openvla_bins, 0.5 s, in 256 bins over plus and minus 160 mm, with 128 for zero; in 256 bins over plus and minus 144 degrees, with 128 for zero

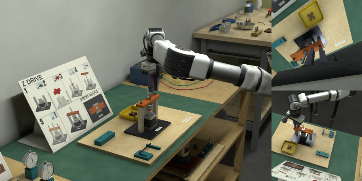R 75 -9 1680, -1 93 37, 72 -25 65, 16. Base. Camera 761, 0 -94 -35

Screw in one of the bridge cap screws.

131 127 132 128 83 110 38 128 128 128
